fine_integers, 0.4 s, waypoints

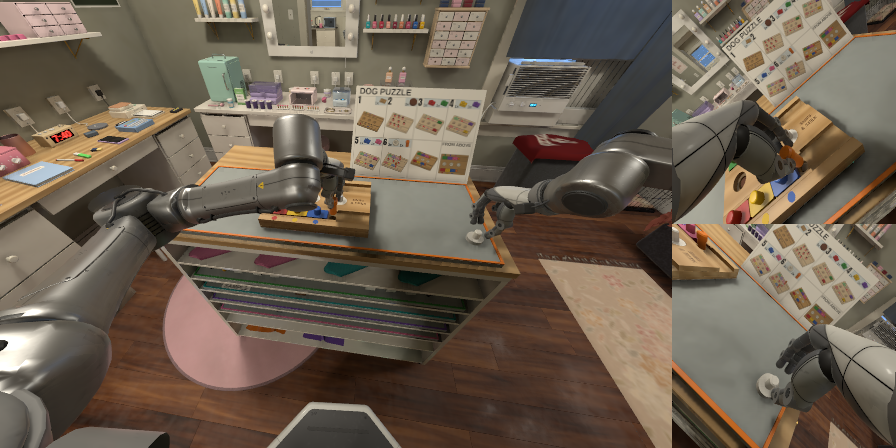R 551 -350 924, 4 1 -100, 99 13 4, 31, tips 15 27 134, 26 74 136, 7 74 135, -11 43 71. L 591 32 964, 6 -2 -100, -96 26 -6, 16, tips 16 -35 134, 26 -67 135, 7 -67 135, -11 -46 60. Camera 137 2 1323, 71 3 -70, 5 -100 0
55074,-34987,92397,20510,23466,490,3099,1472,2716,13407,2616,7450,13553,687,7420,13514,-1105,4326,7124,59103,3201,96379,-18924,24649,-738,1560,1602,-3494,13375,2559,-6692,13516,701,-6655,13478,-1117,-4635,6039

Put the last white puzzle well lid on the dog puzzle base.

55085,-34781,92354,20588,23353,671,3134,1489,2721,13409,2614,7454,13551,685,7424,13511,-1111,4407,7080,59109,3533,96386,-18926,24650,-738,83,1603,-5397,12769,2380,-5702,13205,657,-5676,13081,-1115,-4607,6016
